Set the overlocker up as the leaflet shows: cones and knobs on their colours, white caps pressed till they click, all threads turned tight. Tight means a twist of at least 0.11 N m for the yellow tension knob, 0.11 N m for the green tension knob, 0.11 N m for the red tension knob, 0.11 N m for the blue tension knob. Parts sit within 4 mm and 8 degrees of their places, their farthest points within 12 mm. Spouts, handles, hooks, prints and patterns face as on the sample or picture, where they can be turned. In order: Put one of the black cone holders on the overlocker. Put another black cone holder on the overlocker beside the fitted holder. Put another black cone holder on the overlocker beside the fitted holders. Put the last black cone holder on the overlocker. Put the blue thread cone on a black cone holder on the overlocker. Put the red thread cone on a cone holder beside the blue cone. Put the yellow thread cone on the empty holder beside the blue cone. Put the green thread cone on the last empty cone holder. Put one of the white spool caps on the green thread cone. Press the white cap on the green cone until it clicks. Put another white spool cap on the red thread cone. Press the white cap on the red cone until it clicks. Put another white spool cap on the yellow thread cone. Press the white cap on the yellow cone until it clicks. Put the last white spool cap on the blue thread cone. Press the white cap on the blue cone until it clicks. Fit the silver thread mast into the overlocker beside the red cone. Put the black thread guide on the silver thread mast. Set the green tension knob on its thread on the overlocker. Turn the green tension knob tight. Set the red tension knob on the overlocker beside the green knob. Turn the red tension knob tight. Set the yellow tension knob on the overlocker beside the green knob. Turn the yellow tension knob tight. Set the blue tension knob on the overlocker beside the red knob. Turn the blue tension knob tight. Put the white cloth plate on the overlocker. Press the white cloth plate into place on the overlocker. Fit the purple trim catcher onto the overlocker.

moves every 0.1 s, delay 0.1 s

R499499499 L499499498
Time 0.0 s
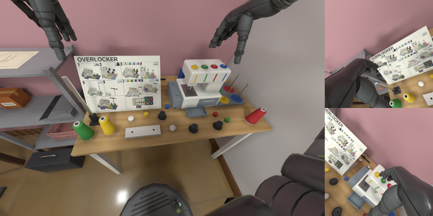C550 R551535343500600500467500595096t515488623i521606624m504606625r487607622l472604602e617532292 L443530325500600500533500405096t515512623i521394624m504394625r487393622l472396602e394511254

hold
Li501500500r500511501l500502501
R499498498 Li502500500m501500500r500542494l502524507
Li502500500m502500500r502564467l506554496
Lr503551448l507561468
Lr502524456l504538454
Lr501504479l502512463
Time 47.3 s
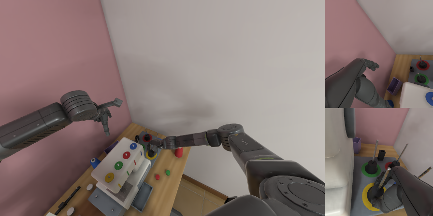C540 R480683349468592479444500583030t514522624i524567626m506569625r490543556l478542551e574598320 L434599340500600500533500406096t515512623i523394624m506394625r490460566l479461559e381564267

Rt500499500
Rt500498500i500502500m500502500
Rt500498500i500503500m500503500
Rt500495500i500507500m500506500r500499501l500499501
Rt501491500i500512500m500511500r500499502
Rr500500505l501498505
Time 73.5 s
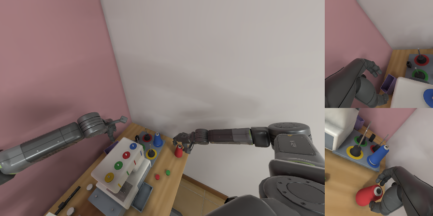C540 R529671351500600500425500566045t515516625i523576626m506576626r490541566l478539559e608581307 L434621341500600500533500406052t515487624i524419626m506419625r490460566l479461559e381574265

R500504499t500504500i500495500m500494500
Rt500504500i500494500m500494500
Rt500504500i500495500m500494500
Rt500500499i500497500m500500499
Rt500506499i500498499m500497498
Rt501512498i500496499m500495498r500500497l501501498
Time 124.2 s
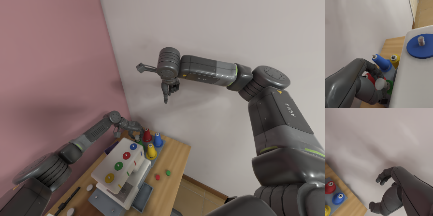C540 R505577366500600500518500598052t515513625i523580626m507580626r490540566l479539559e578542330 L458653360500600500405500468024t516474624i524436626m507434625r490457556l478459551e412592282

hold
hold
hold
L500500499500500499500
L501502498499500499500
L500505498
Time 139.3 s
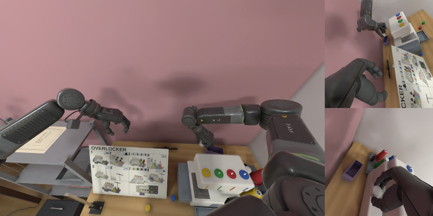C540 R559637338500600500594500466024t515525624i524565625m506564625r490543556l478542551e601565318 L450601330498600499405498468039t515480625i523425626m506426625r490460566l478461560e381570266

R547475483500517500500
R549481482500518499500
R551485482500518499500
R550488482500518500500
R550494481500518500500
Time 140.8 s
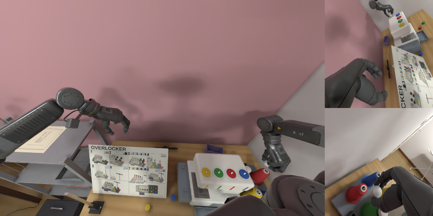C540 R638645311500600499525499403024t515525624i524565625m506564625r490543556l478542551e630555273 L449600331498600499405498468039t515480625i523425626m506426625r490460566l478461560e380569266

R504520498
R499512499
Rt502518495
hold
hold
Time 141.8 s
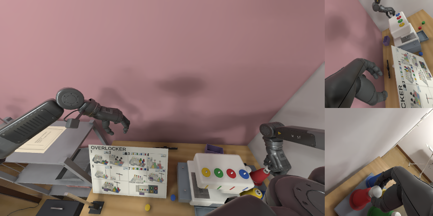C540 R640653310500600500522500402024t516525624i524565625m506564625r490543556l478542551e629556276 L449600331498600499405498468039t515480625i523425626m506426625r490460566l478461560e380570266

R498506499
R499507500
R500506500
R499503499
hold
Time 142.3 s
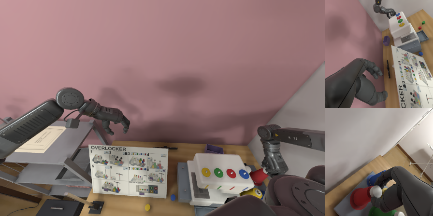C540 R640657310501600500522500402024t516526624i524565625m506564625r490543556l478542551e628557278 L449600331498600499405498468039t515480625i523425626m506426625r490460566l478461560e380570266

hold
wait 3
R499501500
R498502501
hold
hold
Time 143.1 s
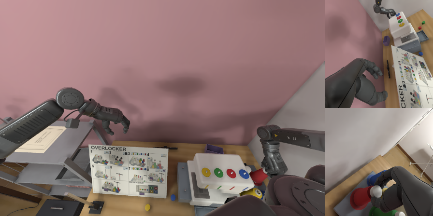C540 R640657310501600500522500402024t516526624i524565625m506564625r490543556l478542551e628557279 L449600331498600499405498468039t515480625i523425626m506426625r490460566l478461560e381570266

Rt501514496i499492498m500494498
Rt500505499i499497499m500498499
Rt500499500i500501500m500501500
Rt500499500i500501500m500501500
R499501500t500498500i500502500m500502500
Rt500498500i500502500m500502500
Rt500495500i500505500m500506500r500499501l500500501
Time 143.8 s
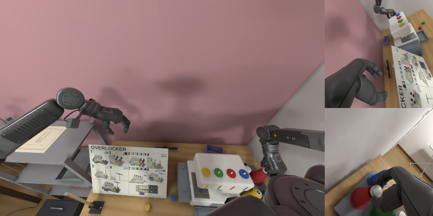C540 R640658310501600500522500402028t516524624i524568625m507567625r490543556l478542551e628557279 L449600331498600499405498468039t515480625i523425626m506426625r490460566l478461560e381570266

Ri500506500m500507500r500498504l500498504
Rl500499503
Rt499499500r500499506l501498505
R499498499l501500503
R499492499r500500502l500500503
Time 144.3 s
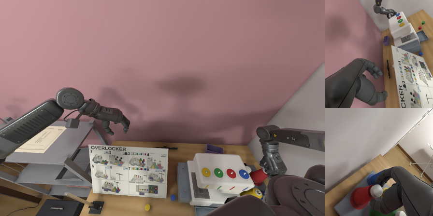C540 R639658310501600500522500402040t515519624i524574625m507574625r490541561l478540555e628557279 L449600331498600499405498468039t515480625i523425626m506426625r490460566l478461560e380570266

R500485499r500500502l500500502
R501485495r500500502
R502488489
R503493485r500500502l501500501
R504498484
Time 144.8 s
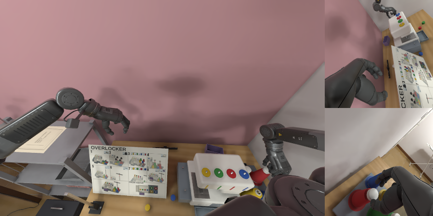C540 R640652308501600500522500402040t515519624i524575625m507574625r490541564l478540558e630555273 L449600331498600499405498468039t515480625i523425626m506426625r490460566l478461560e380570266

R502502489r500499501
R500504496l500499501
R499505500
R499506500
R499508499
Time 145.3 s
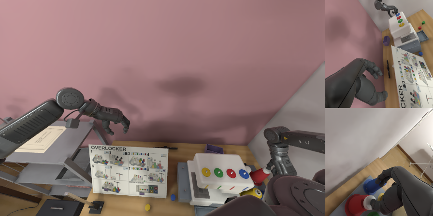C540 R642653304501600501522501402039t515520624i524575625m507574625r490540566l478539560e631554272 L449600331498600499405498468039t515480625i523425626m506426625r490460566l478461560e381570267

R500510499
R500511500
R500512499t500499501
R500512499
hold
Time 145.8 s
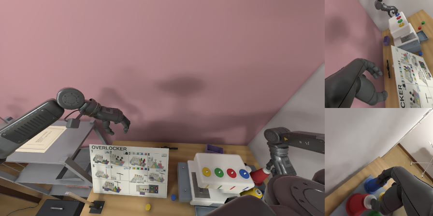C540 R642654305501600503521503402039t515520623i524575625m507574625r490540566l478539560e631554272 L450601331499600499405498468039t515480625i523425626m506426625r490460566l478461560e382570267

Rt499498502
hold
hold
R500514500
R500515500
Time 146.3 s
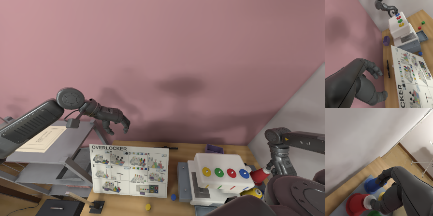C540 R643654305501600504521503402040t515520624i524575625m507574625r490540566l478539560e632554272 L450600331499600499405498468039t515480625i523425626m506426625r490460566l478461560e382570267

hold
hold
R499498501498500500500t499495501i500503500m500503500e501504497 Le501500500
R496483502499501500500t499493501i500504500m500505500
R486474506499504500500t500495500
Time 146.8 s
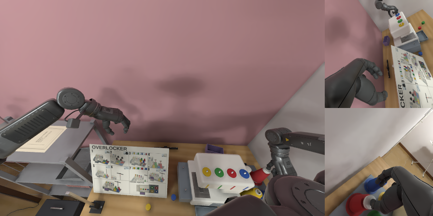C540 R641653305501600505521505402044t515517625i524576625m507576625r490540566l478539560e631554267 L450601331498600499405498468039t515480625i523425626m506426625r490460566l478461560e381570267

R472473507499507500500t500499499
R459472510499510500500t501501499
R454472513499512500500
R454473515499512500500
R454474515500513500500
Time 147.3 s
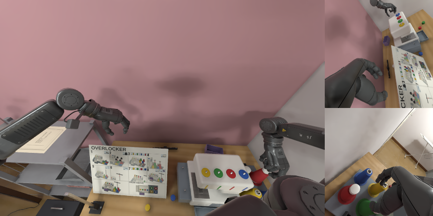C540 R623639310502600504505504400049t515515624i524578625m507579625r490540566l478539560e631554269 L449601331498600499405498468039t515480625i523425626m506426625r490460566l478461560e381570266

R453475515500513501500
R452476515500513501500
R451479514499514501500
R450482514500514501500
R449487515500514501500
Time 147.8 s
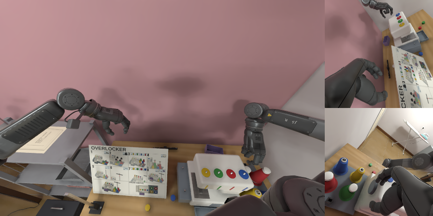C540 R600627317502600503482503402049t515515624i524578625m507579625r490540566l478539560e629556276 L449601331498600499405498468039t515480625i523425626m506426625r490460566l478461560e381570266

R448491516500514501500
R447495516500515501500
R447498516500515501500
R448500515500515500500
R448502515500515500500e483501530
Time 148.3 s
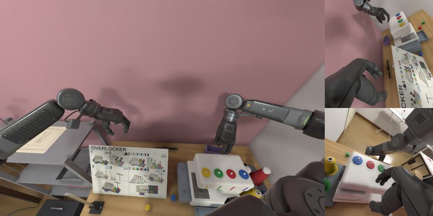C540 R572623326501600502457502410049t515515624i524578625m507579625r490540566l478539560e623558291 L449601331498600499405498468039t515480625i523425626m506426625r490460566l478461560e381570266

R448506515500514501500e481500530
R450511516500514501500
R453520514500513501500
R456528513501513501500
R461535512501511501500
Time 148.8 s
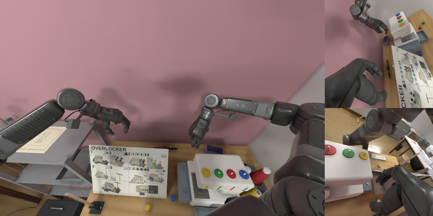C540 R542630335502600500433501426049t515515624i524578625m507579625r490540566l478539560e610561310 L450601331498600499405498468039t515480625i523425626m506426625r490460566l478461560e381570266

R465541510501510501500
R469544509501509501500
R471545509501509500500
R471545509501509500500
R470546509501508500500e470523514
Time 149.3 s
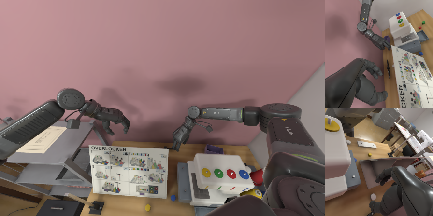C540 R525650341501600499422500438049t515515624i524578625m507579625r490540566l478539560e599570319 L450601330498600499405498468039t515480625i523425626m506426625r490460566l478461560e381570266

R471546509501508500500e468524512
R472544509502508501500
R473543508502508501500
R476541507501507500500
R486534504501504500500
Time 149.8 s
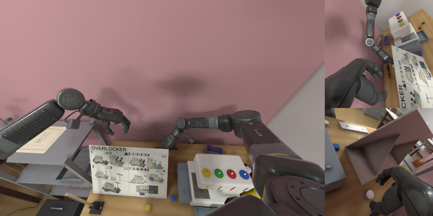C540 R509674346500600499413500451049t515515624i524578625m507579625r490540566l478539560e582584324 L450601330498600499405498468039t515480625i523425626m506426625r490460566l478461560e381570266

R496525501
R501513499
hold
hold
hold
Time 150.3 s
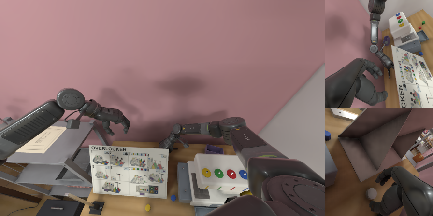C540 R506686347500600500411500454049t515515624i524578625m507579625r490540566l478539560e575592324 L450601330498600499405498468039t515480625i523425626m506426625r490460566l478461560e381570266

hold
hold
hold
R501499500
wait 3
R500503498t500505500i500495500m500495500
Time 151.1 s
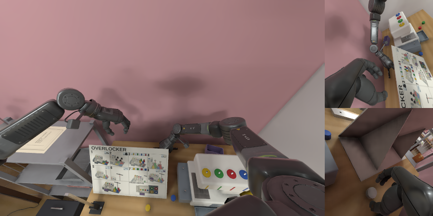C540 R506686347500600500411500454049t515515624i524578625m507579625r490540566l478539560e575591324 L450601330498600499405498468039t515480625i523425626m506426625r490460566l478461560e381570266

R500508498
R500512498i500495500m500495500
R500513499t500504500i500495500m500495500
R500510499t500504500i500495500m500495500
R500506499i500495500m500495500
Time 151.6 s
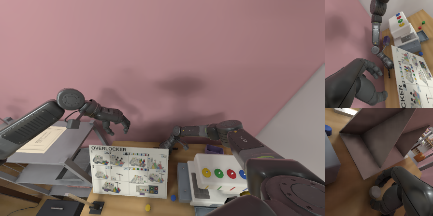C540 R506691347500600500411500454036t515521624i524571625m507572625r490540566l478539560e572595323 L450601330498600499405498468039t515480625i523425626m506426625r490460566l478461560e381570266

R501503499t500504500i500495500m500495500
Rt500504500i500495500m500495500
Ri500495500m500495500
Rt500505500i500494500m500495500
Rt499500500i499499500m500495500
Rt500507499i499496499m499498499
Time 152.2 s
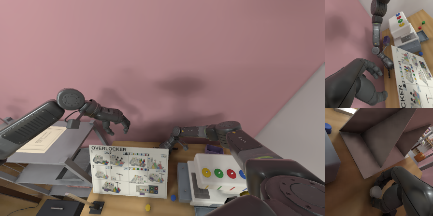C540 R506692347500600500411500454026t515523625i525565626m507564626r490540566l478539560e571596323 L450601330498600499405498468039t515480625i523425626m506426625r490460566l478461560e381570266

Rt501514497i498494498m499496498r500500497l501501498
R501500499t502520494i499491497m499494496
R501492499t502519495r500500497l501501497
R501481499t501519495i499490497m500492497r500500497
R500467499i498489497r500500497l500500498
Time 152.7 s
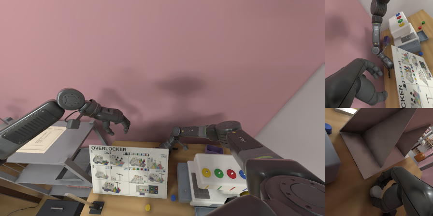C540 R506690347500600500411500454023t515526624i524565626m506564625r490540563l479540557e574593323 L450601330498600499405498468039t515480625i523425626m506426625r490460566l478461560e381570266

R499457499r500500497l500500498
R500451500
R500449499r500501497l500501498
R500449499
R500448499
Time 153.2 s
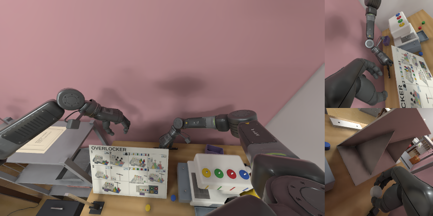C540 R506666347500600500411500454023t515526624i524565626m506564625r490540559l479540554e583578326 L450601330498600499405498468039t515480625i523425626m506426625r490460566l478461560e381570266

R500449499r500501498l500501498
R500449499
R500449499
R499450499r499501499l500500499e507475500
R499450499
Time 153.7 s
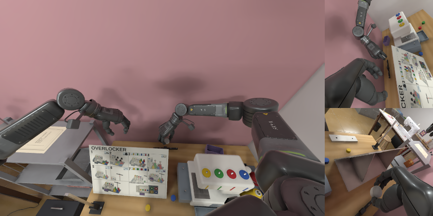C540 R506639347500600501411500454023t515526624i524565626m506564625r490541556l478542552e590564325 L450601330498600499405498468039t515480625i523425626m506426625r490460566l478461560e381570266

R500453499
R500463499
R500475499
R500487499
hold
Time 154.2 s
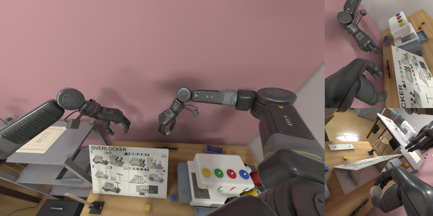C540 R506619347500600500411500454023t515526624i524565626m506564625r490542556l478542551e592557325 L450601330498600499405498468039t515480625i523425626m506426625r490460566l478461560e381570266

hold
hold
hold
R499499498
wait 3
B498501496
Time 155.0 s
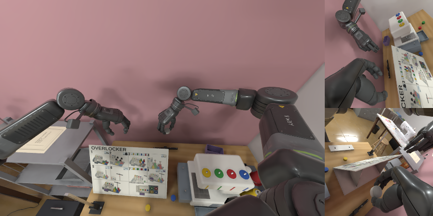C540 R506619347500600500411500454023t515526624i524565626m506564625r490542556l478542551e592557325 L450601330498600499405498468039t515480625i523425626m506426625r490460566l478461560e381570266

B490502484
R500499497 B480504468
B471507453
B464510441
B460511434
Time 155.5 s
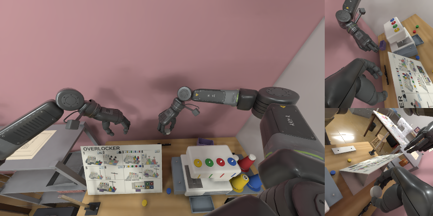C540 R506620345500600500411500454023t515526624i524565626m506564625r490542556l478542551e590557327 L450601329498600499405498468039t515480625i523425626m506426625r490460566l478461560e380570263

B459511432
B462510436
B466509443
R498500502 B473507456
B482505471
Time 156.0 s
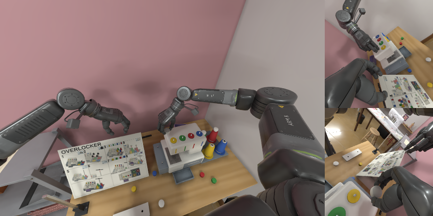C540 R505619347500600500411500454023t515526624i524565626m506564625r490542556l478542551e591557326 L449601331498600499405498468039t515480625i523425626m506426625r490460566l478461560e381570267

B493502487
hold
hold
hold
hold
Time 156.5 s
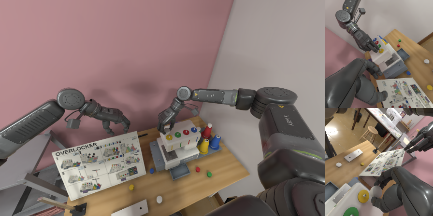C540 R506620347500600500411500454023t515526624i524565626m506564625r490542556l478542551e592557324 L450601330498600499405498468039t515480625i523425626m506426625r490460566l478461560e382570265

hold
hold
hold
hold
R507497501500497500500
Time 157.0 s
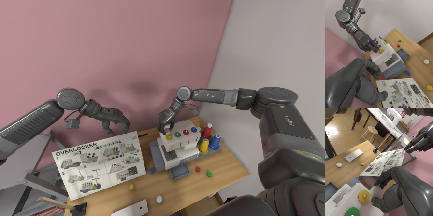C540 R506619347500600500411500454023t515526624i524565626m506564625r490542556l478542551e592557325 L450601330498600499405498468039t515480625i523425626m506426625r490460566l478461560e381570266

R515495501500493500500
R525494502500488500500
R531495503500484500500
R535494505500483500500
R535494506500482500500
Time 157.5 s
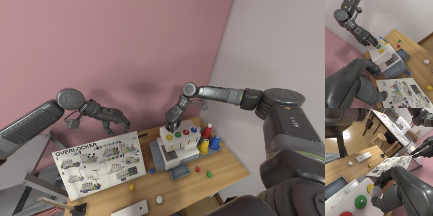C540 R519617349500600500424500435023t515526624i524565626m506564625r490542556l478542551e596557322 L450601330498600499405498468039t515480625i523425626m506426625r490460566l478461560e381570266

R536495505500482499500
R535497505500483499500
R536498505500482499500
R536501505500482499500
R535506505500483500500
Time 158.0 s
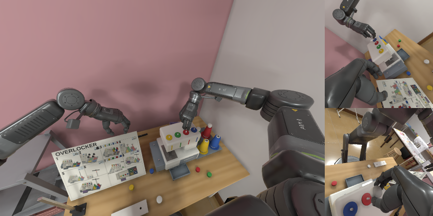C540 R539616352500600500450500413023t515526624i524565626m506564625r490542556l478542551e599557320 L450601330498600499405498468039t515480625i523425626m506426625r490460566l478461560e381570266

R535510505500483500500
R535513504500482499500
R534517504500482499500e499501500
R534523505500483499500
R534527505500483499500
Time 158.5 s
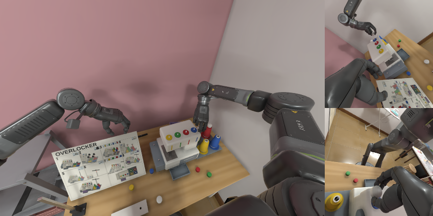C540 R557624355500600500478500402023t515526624i524565626m506564625r490542556l478542551e600559319 L450601330498600499405498468039t515480625i523425626m506426625r490460566l478461560e381570266

R533533504500483500500
R530538504501485500500
R523540503501488499500
R517540502500491499500
R509532500501495500500
